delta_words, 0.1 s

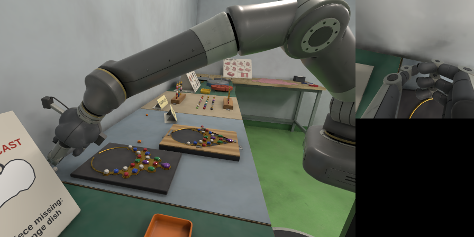R -314 288 471, -62 76 18, 11 -14 98, 0, tips 0 0 176, 30 14 133, 0 15 132, -30 14 132. Base. Camera 1134, 2 33 94, 100 -5 0

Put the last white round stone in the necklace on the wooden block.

R left 8 down 6 near 10 tipaway 0t500499500i500500500m500500500r500500500 B500500500
